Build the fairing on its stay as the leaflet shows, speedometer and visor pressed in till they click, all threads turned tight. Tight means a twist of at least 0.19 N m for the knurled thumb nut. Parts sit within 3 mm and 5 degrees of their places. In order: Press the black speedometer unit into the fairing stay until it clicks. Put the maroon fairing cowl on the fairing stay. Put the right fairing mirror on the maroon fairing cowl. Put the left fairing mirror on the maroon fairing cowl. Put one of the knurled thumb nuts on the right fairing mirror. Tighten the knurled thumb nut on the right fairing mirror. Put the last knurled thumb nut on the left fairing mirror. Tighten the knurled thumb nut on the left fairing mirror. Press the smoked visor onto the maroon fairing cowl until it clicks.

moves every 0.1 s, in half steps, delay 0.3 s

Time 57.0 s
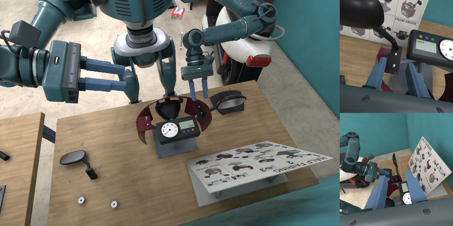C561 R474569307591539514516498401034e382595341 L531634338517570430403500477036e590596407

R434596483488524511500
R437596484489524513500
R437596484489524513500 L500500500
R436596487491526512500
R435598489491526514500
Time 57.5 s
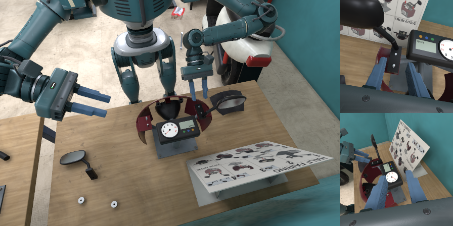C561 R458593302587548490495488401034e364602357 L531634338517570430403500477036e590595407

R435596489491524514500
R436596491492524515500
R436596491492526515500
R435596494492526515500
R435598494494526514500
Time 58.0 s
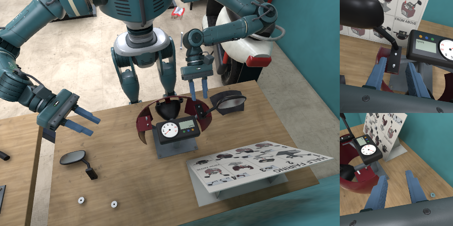C561 R440619298576556466474478406034e350598374 L531634338517570430403500477036e590595407

R436598496495526516500
R435598497495526516500
R434596499495526516500
R435598501497526515500
R436596503498526517500
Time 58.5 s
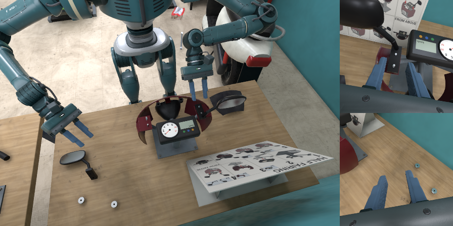C561 R423644297557563447457468416034e344592382 L531634338517570430403500477036e590595407

R437596505498526517500
R444594501497524515500
R458590493498520513500
R478576485500514509500
R498552479
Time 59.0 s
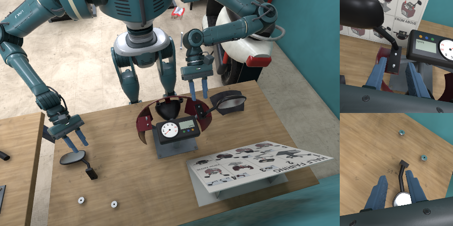C561 R407670298534568435444459428034e347606391 L531634338517570430403500477036e590595407

R506528481
R505510488
R501502497
hold
hold
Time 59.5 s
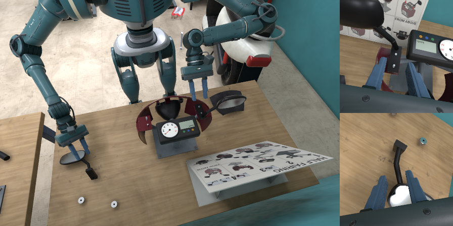C561 R405682294528569434442457431034e354617391 L531634338517570430403500477036e590595407

hold
R500510491498500501500
R499522480498502501500
R502530474
R507530471
R508526473
R508522477
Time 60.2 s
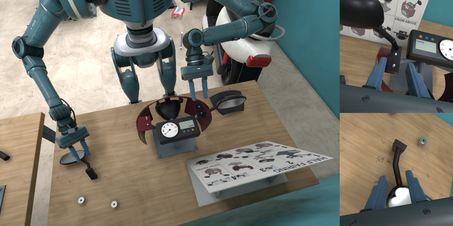C561 R405685291527569433441456432034e357620389 L531634338517570430403500477036e590596407

R505512488
R503504496
hold
hold
R500500500500500500466 L500500500500500500514
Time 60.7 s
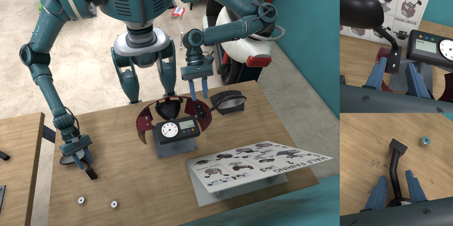C561 R407691286527569433441456432034e361623385 L531634338517570430403500477036e590596407

hold
hold
hold
hold
hold
R500492500
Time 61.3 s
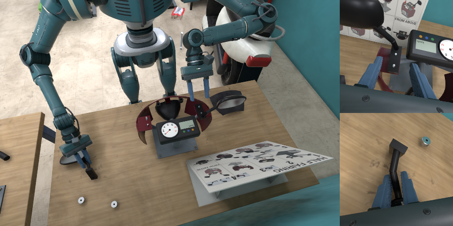C561 R407691286527569433441456432012e361623385 L531634338517570430403500477050e590596407

R500476500
R500454500 L499496498
R502436504504502498500 L494488494499502498500
R513424507512504496500 L483466482499508494500e492482472
R528422514520504491500 L469440467499516489500e483466452
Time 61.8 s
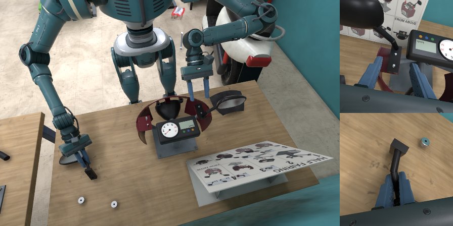C561 R407687286527569433441457432011e359621386 L531634338517570430403500477050e590595406

R543422520527506488500 L461426457497522486500
R553418522533508485500 L461430457496526484500
R559414521534508484500 L468440461494528485500
R561410520534508484500 L471450463492528486500
R562410519533508482500 L470454466491526484500
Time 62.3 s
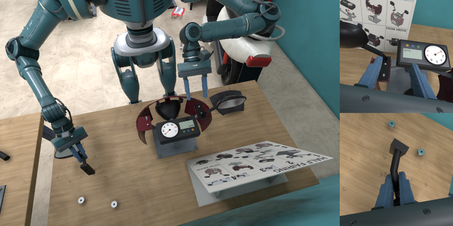C561 R413668290529577443435472429011e355613381 L524621331514567427401508489050e586588396

R564412518533508482500 L471458468491526484500
R568412516533508480500 L475464470492526486500
R569414518533508480500 L478468471491528487500
R570414517533508480500 L479468473489528488500
R570414517533508480500 L480470475489526488500e502478499
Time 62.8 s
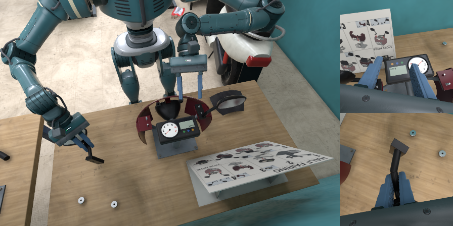C561 R430645295539585466428506431011e361612368 L516609322504561421403522512050e584582391

R571416514532508478500 L481472476489526488500
R574416515532508478500 L481474478487528489500
R574416515530510479500 L484476479487528489500
R576418514529510478500 L485478481487526489500
R577422513531508477500 L483478482486526491500
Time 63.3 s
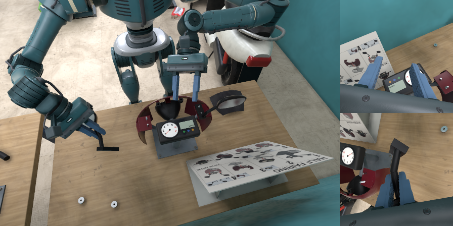C561 R448622299554583487428538443011e375611354 L510601315491553416412535532050e585577391

R579424512531508477500 L486478483486526491500
R583428510528508476500 L490476485486528491500
R585432511528508476500 L492476489485528492500
R584440509530508475500 L495478491485526492500
R588452507527510474500 L498478496486526494500e517486523
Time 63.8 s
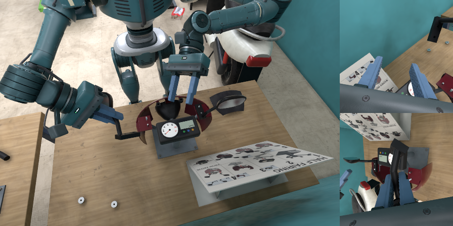C561 R469601303569572504434565462011e391608343 L507595310475545414426548547050e587575394

R578470506522508477500 L502480499486522496500e517482523
R561486504517506484500 L506484503489516497500e513488520
R537496501510504490500 L505490504495510498500
hold
hold
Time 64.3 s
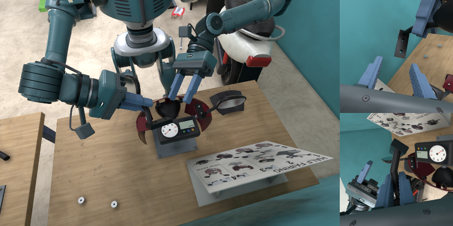C561 R490589305583554513448584484011e406608340 L506589308458535416440559555050e590572399

L500500500
hold
L499502494
L494504485502500499500
L488508473503500496500
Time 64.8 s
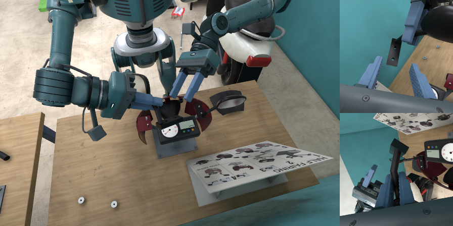C561 R494589305585551514451586487011e407609340 L507588309456534417442560556050e591572400

L483512459
L480516454
R500500500 L478518455502500499500
L480514463
L484512470
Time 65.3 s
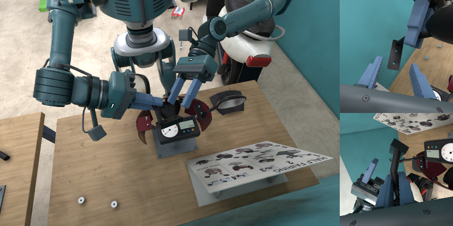C561 R494589305585551514451586487011e407609340 L504590302456536418443560556050e586572393

L490510481
hold
hold
hold
hold
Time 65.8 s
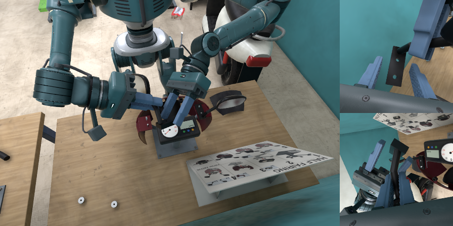C561 R494589305585551514451586487011e407609340 L500593294457537418443560557050e581574387

L500500500500500500460
L500500500500500500460
L500500500500500500460
L500500500500500500460
hold
hold
